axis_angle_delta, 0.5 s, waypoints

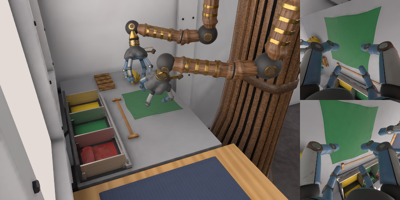R 446 -354 114, 15 47 -87, 78 49 39, 97, tips 0 -58 179, 59 0 178, 0 59 179, -59 0 179. L 443 -178 95, -7 -51 -86, -59 72 -38, 98, tips 0 59 179, 59 0 179, 0 -59 179, -59 0 179. Base. Camera 992 818 794, -39 -74 -54, -88 48 -2

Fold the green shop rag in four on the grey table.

right position: -3.9 0.8 -3.6; rotation: 0.73 0.68 -0.02 4.7; thumb: 0.0 0.0 0.0; index: 0.0 0.0 0.0; middle: 0.0 0.0 0.0; ring: 0.0 0.0 0.0
left position: -0.6 0.1 -1.8; rotation: -0.49 0.83 -0.27 0.9; gripper: 9.8; thumb: 0.0 0.1 0.0; index: 0.0 0.0 0.0; middle: 0.0 0.0 0.0; ring: 0.0 0.0 0.0
base: 0.0 0.0 0.0
